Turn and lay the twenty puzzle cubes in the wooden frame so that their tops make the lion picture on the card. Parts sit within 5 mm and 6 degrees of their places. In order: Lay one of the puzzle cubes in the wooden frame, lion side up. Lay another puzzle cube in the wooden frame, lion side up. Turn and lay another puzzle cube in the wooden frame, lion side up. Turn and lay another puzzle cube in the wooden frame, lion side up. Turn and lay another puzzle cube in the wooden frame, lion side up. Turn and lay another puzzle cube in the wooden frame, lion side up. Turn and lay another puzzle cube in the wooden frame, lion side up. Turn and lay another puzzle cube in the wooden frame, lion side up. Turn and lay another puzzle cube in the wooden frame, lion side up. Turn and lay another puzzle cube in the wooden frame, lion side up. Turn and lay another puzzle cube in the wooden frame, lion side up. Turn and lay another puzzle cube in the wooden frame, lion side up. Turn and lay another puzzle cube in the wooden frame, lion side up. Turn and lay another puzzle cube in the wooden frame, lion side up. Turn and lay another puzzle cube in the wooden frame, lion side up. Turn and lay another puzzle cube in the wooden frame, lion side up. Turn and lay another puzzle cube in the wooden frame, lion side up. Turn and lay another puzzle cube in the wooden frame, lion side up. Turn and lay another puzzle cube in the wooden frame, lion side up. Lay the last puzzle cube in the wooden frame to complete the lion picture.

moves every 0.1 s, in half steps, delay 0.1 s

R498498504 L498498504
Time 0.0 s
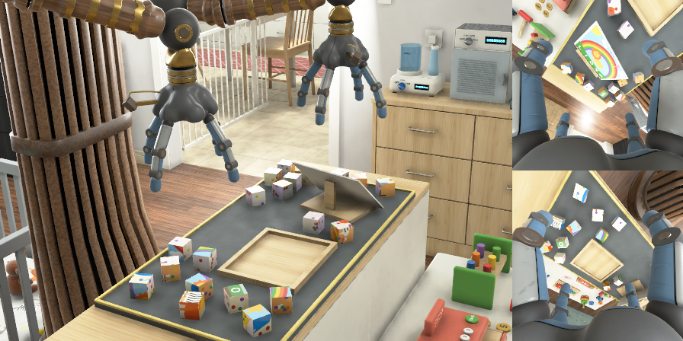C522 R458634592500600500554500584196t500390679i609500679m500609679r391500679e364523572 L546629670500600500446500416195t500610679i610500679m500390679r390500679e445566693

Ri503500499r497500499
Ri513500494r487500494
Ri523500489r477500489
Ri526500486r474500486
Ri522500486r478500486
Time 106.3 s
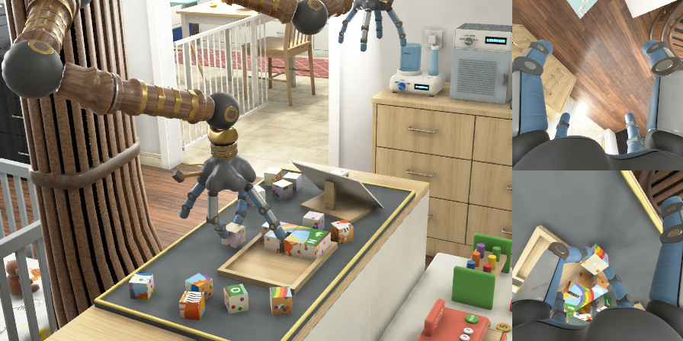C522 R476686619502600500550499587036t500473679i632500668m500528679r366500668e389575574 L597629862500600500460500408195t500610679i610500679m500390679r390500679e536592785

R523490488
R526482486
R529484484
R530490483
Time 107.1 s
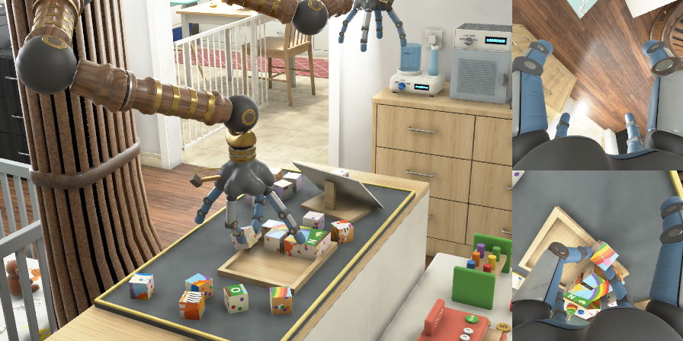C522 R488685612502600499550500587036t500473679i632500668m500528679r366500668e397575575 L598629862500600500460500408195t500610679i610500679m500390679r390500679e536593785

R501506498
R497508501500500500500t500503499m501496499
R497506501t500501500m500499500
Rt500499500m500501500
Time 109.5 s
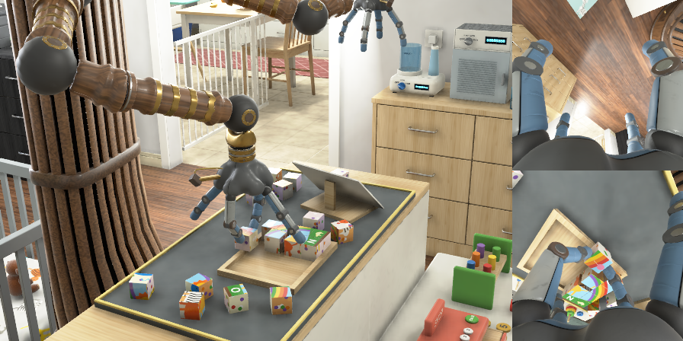C522 R486684613500600500550500587036t500473679i640500663m500529679r361500664e396574574 L598629862500600500460500408195t500610679i610500679m500390679r390500679e536593785

R498456499500498500500i495500504r501500500
R501446503498486504500
R503448508494470504500i498500501
R506468511489446504500i499500500r505500503
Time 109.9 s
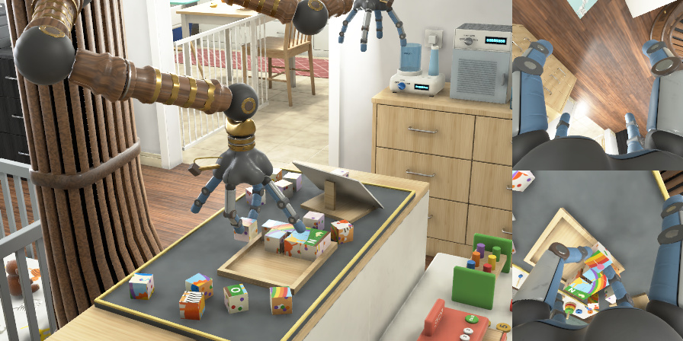C522 R486675613499600498543502590036t500473679i634500667m500528680r363500665e398566573 L597629862500600500460500408195t500610679i610500679m500390679r390500679e536593785

R508490512483426503500e557462506
R509500515479416502500i499500500r505500504e560458507
R509498515478414499500e550458507
R504498515480412495500e532462506
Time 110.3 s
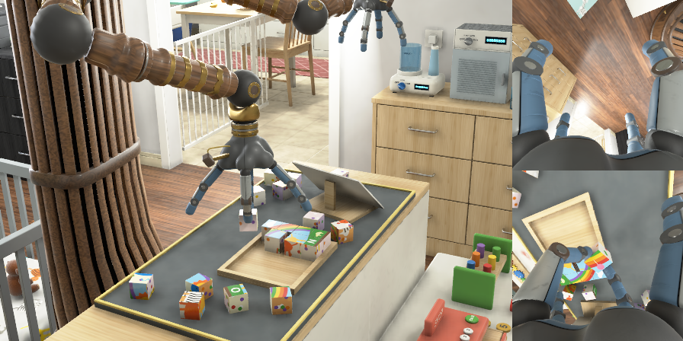C522 R488673615502599485488515598036t500473679i632500668m500528680r367500668e409556574 L598629862500600500460500408195t500610679i610500679m500390679r390500679e536593785

R503498512482412492500e516464503 Le501496498
R503502512483416488500e501470498
R502504510486422487500e492476499
R499504506491440487500e482484496
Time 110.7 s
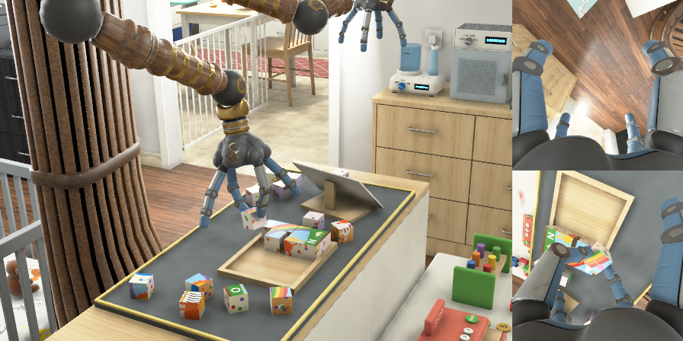C522 R491673618521595479432530567036t500473679i631500668m500528680r368500669e410549574 L598629862500600500460500408195t500610679i610500679m500390679r390500679e536592785

R498506504495460491500
R499502502498480495500
hold
hold
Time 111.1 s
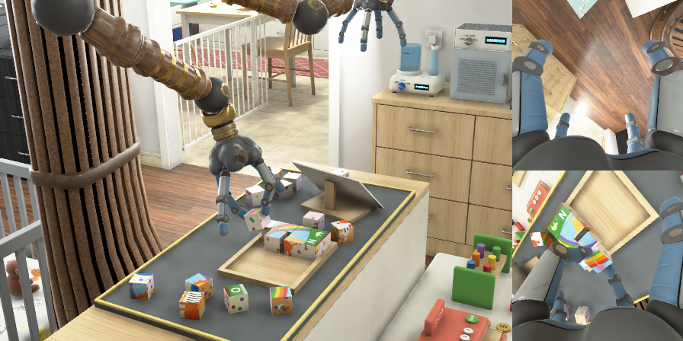C522 R491674619531593482419536546036t500473679i631500668m500528680r368500669e407547574 L598629862500600500460500408195t500610679i610500679m500390679r390500679e536592785

hold
hold
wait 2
R498488499
R497480501
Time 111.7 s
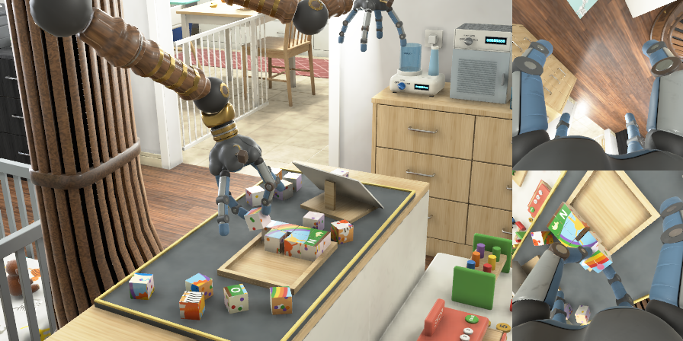C522 R491674619531593482419536546036t500473679i631500668m500528680r368500669e407546574 L598629862500600500460500408195t500610679i610500679m500390679r390500679e536592785

R497494503
R497514503498500499500
R497514501
hold
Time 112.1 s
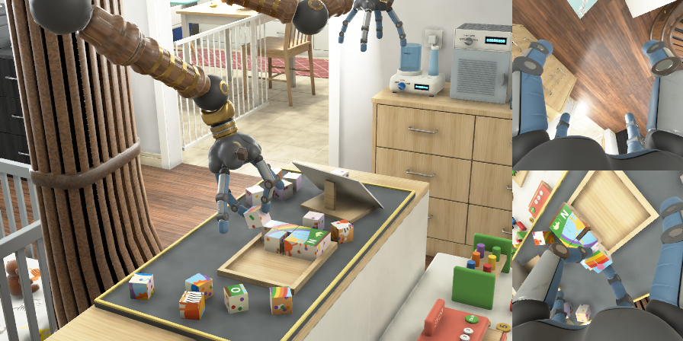C522 R491674619531593481419537546036t500473679i631500668m500528680r368500669e407548574 L598629862500600500460500408195t500610679i610500679m500390679r390500679e536592785

R497498501
hold
hold
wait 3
R491502505
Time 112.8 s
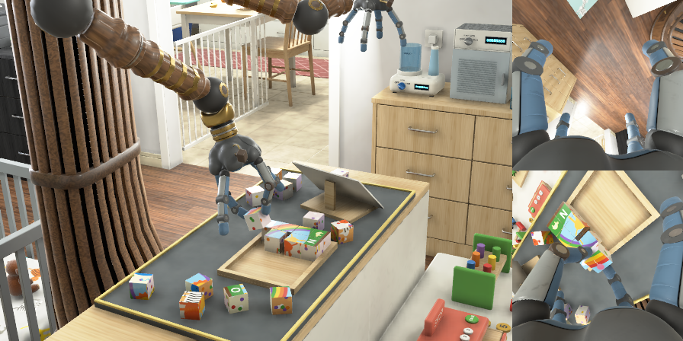C522 R491674619532593481419537546036t500473679i631500668m500528680r368500669e407548574 L598629862500600500460500408195t500610679i610500679m500390679r390500679e536592785

R485504509497500501500
R488510508
R495518502
R497528501
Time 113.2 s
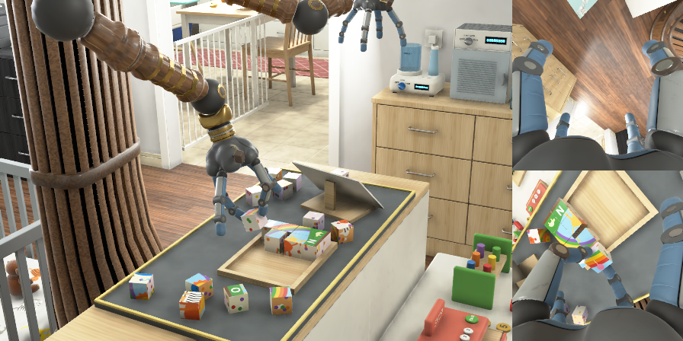C522 R489676620531593480419537546036t500473679i631500668m500528680r368500669e407550574 L598629862500600500460500408195t500610679i610500679m500390679r390500679e536592785

R500530500
R505522498
R512512497
R514504498
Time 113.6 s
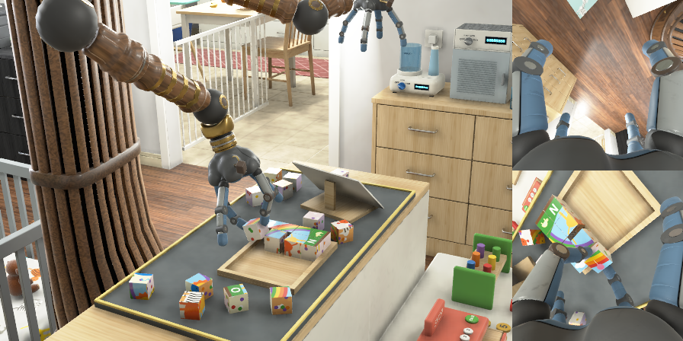C522 R491682620531593480419537546036t500473679i631500668m500528680r368500669e409555574 L598629862500600500460500408195t500610679i610500679m500390679r390500679e536592785

R514502498
R508506497
R503508499
R497508501
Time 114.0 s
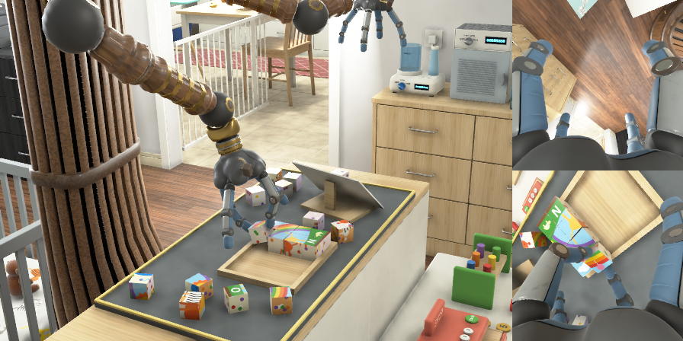C522 R493683620531593480419537546036t500473679i631500668m500528680r368500669e411556575 L598629862500600500460500408195t500610679i610500679m500390679r390500679e536592785

R496508500
R497506501
R498504504t500503499m500495498
R498504504t500501499m500498499
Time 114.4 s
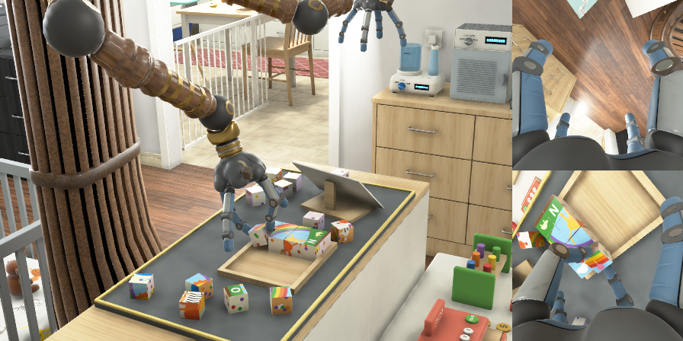C522 R493685620531593480419537546036t500473680i631500668m500528680r368500669e411557575 L598629862500600500460500408195t500610679i610500679m500390679r390500679e536592785

Rt500499500m500501500
Rt500499500
R501498498t500498500m500502500
R504498495t500497500m500502500
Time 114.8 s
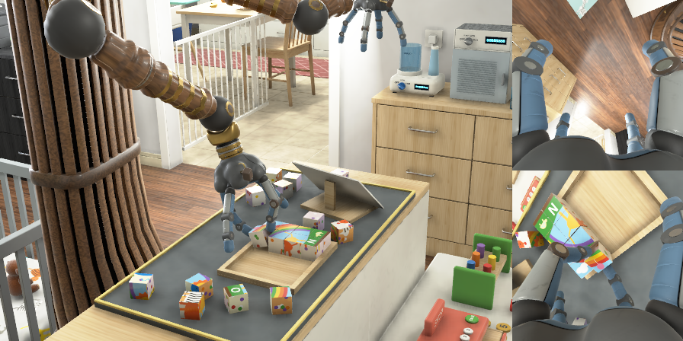C522 R494685620531593480419537546040t500471680i631500668m500530680r368500669e411558575 L598629862500600500460500408195t500610679i610500679m500390679r390500679e536592785

R509498495t500495500i503500498m500505500r497500498
R509498495t500496499i508500494m500504499r492500494
R509498495t500498499i510500493m500502499r489500492
Ri510500492r490500492
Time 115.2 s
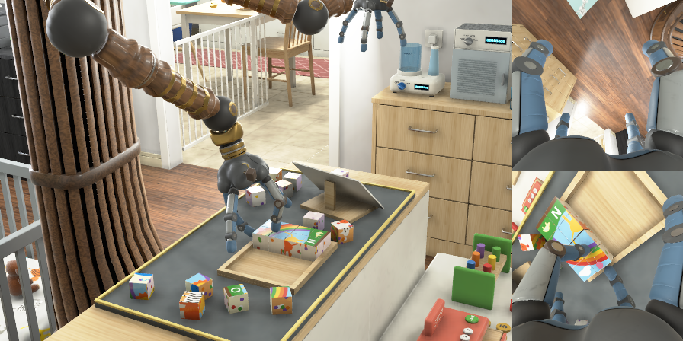C522 R496685619531593480419537546048t500466679i637500664m500534679r362500664e413557575 L598629862500600500460500408195t500610679i610500679m500390679r390500679e536592785

R501498498i506500495r493500494
R501498498i505500496
Ri503500498
Rr499500499
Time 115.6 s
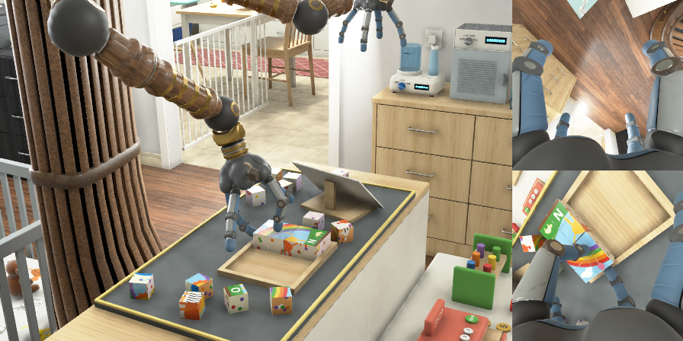C522 R496685618531593480419537546048t500467679i646500658m500534679r355500658e413557575 L598629862500600500460500408195t500610679i610500679m500390679r390500679e536592785

Ri501500500m500499500r499500499
hold
R495498502
R493494501
R495476502
R496458498502502501500
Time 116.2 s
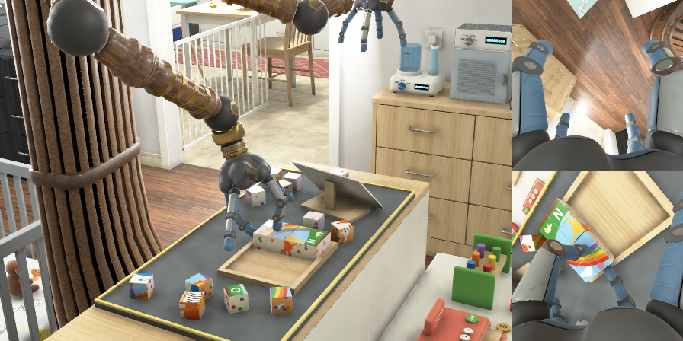C522 R496684618531593480419537546047t500467679i646500657m500533679r354500658e412555575 L598629862500600500460500408195t500610679i610500679m500390679r390500679e536592785

R494462489502516501500
R493478473503532503500
R490490449506556507500
R486496428509578509500
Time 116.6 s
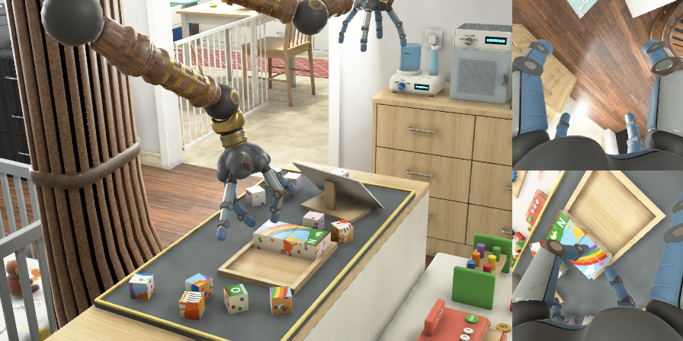C522 R495677614526594477428534560047t500467679i646500658m500533679r354500657e410552574 L598629862500600500460500408195t500610679i610500679m500390679r390500679e536592785

R483500420514590508500
R480500417515592507500
R479498414514592504500e479524497
R479498414514592502500
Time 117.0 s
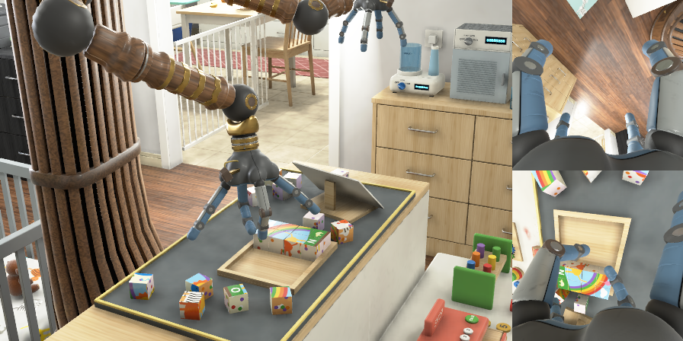C522 R490677596504597477482523596047t500467679i646500658m500533679r354500657e404558573 L598629862500600500460500408195t500610679i610500679m500390679r390500679e537592785

R480498412513592499500
R478498411512592497500
R477498411511592494500e459530499
R476500412510592492500e462530501
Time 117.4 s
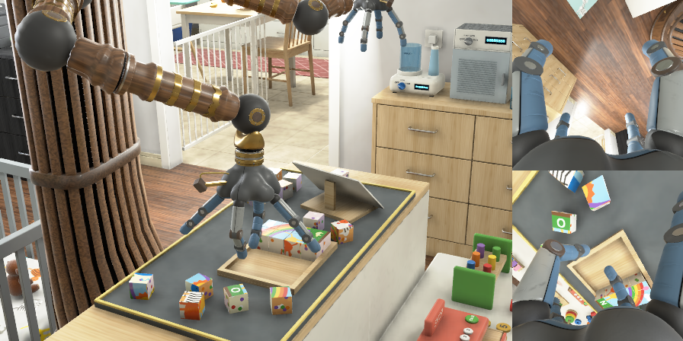C522 R486677577493599490550512586047t500467679i646500658m500533679r354500657e394565573 L598629862500600500460500408195t500610679i610500679m500390679r390500679e537592785

R477506415508590488500e460530502
R477514424506584487500e463534503
R481514441504564491500
R489514462501540494500
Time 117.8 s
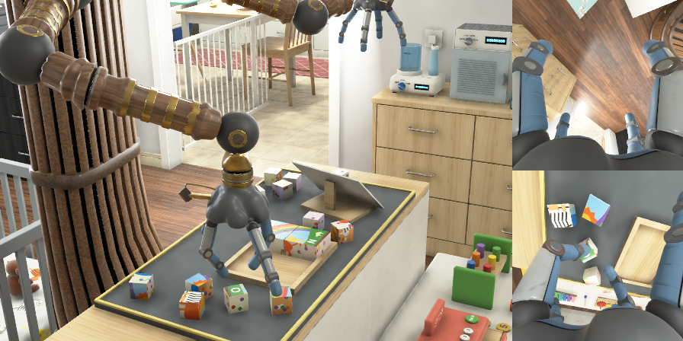C522 R481679560498600500593502536047t500467679i646500658m500533679r354500657e385571573 L597629862500600500460500408195t500610679i610500679m500390679r390500679e537592785

R495508482500520496500
hold
hold
hold
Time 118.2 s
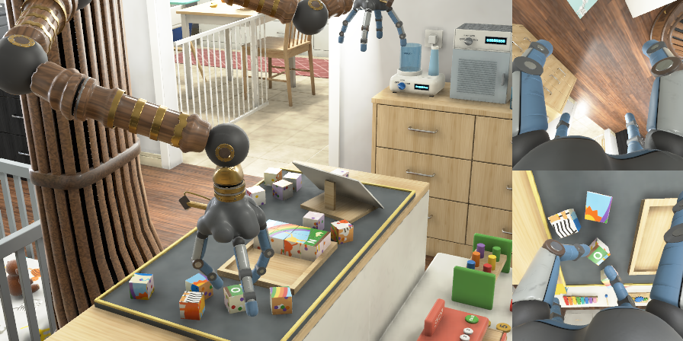C522 R480681556500600501597500523047t500467679i646500658m500533679r354500657e383573574 L598629862500600500460500408195t500610679i610500679m500390679r390500679e536592785

hold
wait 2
R498496504
hold
R499498502
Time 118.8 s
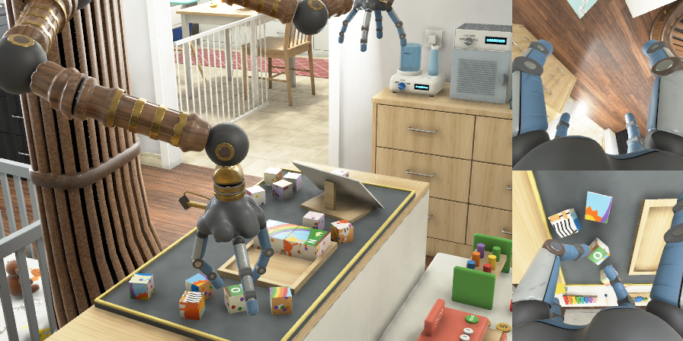C522 R480681556500600501597500524047t500467679i646500658m500533679r354500657e383573574 L598629862500600500460500408195t500610679i610500679m500390679r390500679e537592785

hold
R499498502
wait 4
R500504500497496501500
R503510499497492501500
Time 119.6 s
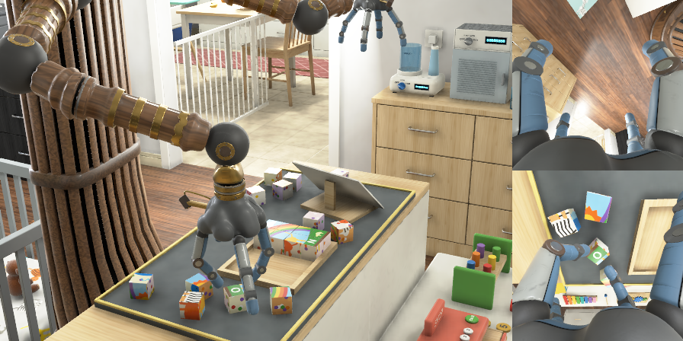C522 R480681556500600501597500524047t500467679i646500658m500533679r354500657e383573574 L598629862500600500460500408195t500610679i610500679m500390679r390500679e536592785

R502516501498494499500
R499518502
R497520501
R497520501t500502500m500497500
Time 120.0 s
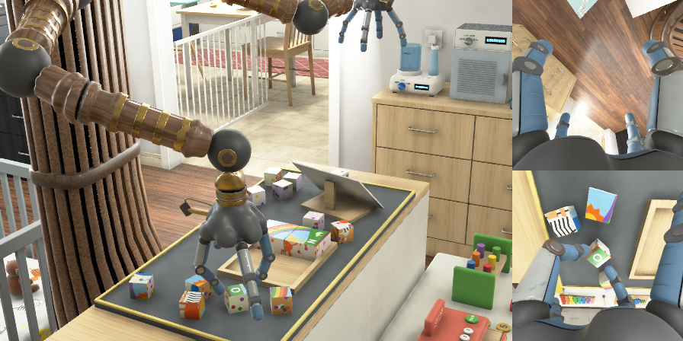C522 R481686556500600500596500528047t500467679i646500658m500533679r354500657e385576574 L598629862500600500460500408195t500610679i610500679m500390679r390500679e536592785

R499514502t500508500m500491500
Rt500507500m500495499
Rt500503499i498500502m500495498r503500503
Rt500502498i495500504m500495497r507500506
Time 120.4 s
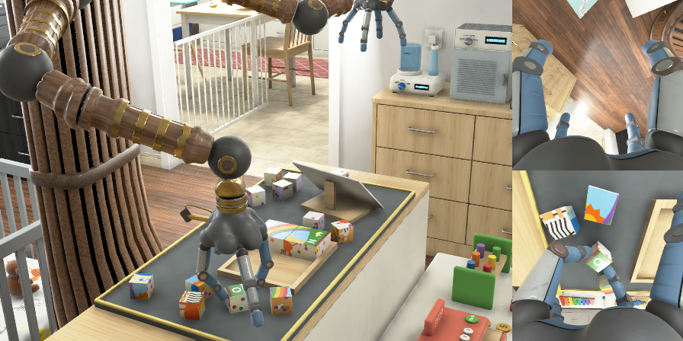C522 R481688556500600500596500528038t500472679i646500658m500529679r354500658e385577574 L598629862500600500460500408195t500610679i610500679m500390679r390500679e537592785

Rt500503499i494500505m500493498r508500506
Rt500504499i495500504r506500505
R497494501i493500505m500495499r507500505
R497472501i493500505r506500504e506482496
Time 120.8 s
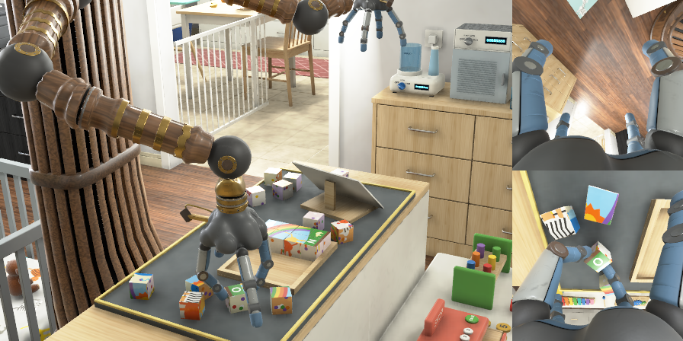C522 R481687556500600499596500528036t500471679i639500663m500527679r363500665e385577574 L598629862500600500460500408195t500610679i610500679m500390679r390500679e536592785

R500446504500498500500i494500504e503466493
R506434511500484500500i496500503r503500502e503462493
R513438519500468500500e514464493
R527462532502444501500
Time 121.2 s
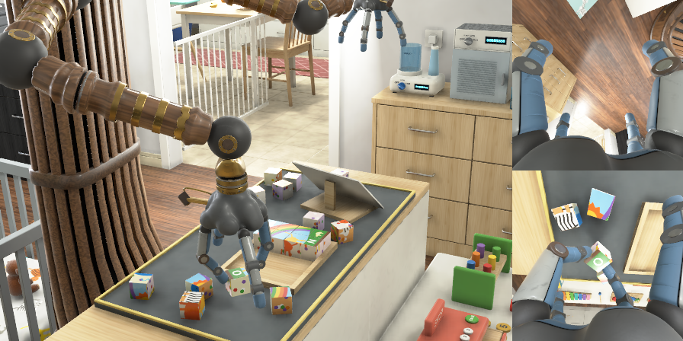C522 R482677557500600499593500536037t500472679i633500667m500528679r368500668e384570573 L597629862500600500460500408195t500610679i610500679m500390679r390500679e536592785

R541486545502424501500
R547498552500412500500e554496502
R546498554500410500500e556490503
R546498554500410500500e555494505
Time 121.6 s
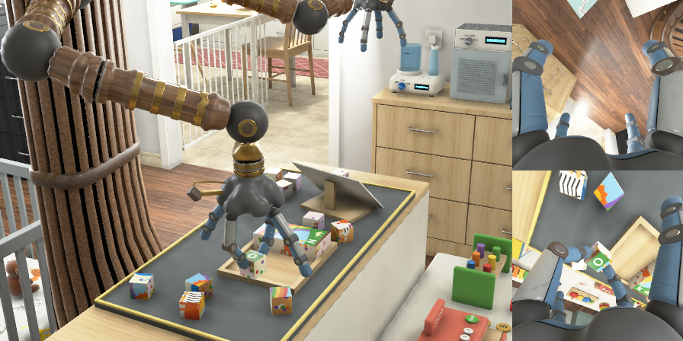C522 R492674568500600500551500586036t500472679i632500668m500528679r368500668e394566573 L598629862500600500460500408195t500610679i610500679m500390679r390500679e536592785

R546498554500410500500e560500507
R544498553500410500500e558498508
R544498553500408500500e557500510
R547498552501408498500e556504512
